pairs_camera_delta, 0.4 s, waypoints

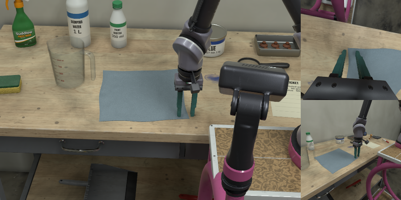R 111 39 1416, -2 79 61, -100 1 -4, 30. Camera 1809, 1 -79 -61

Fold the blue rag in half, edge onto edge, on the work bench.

position x=+0 y=+2 z=+2 rotation rx=-0.1 ry=-0.4 rz=+0.3
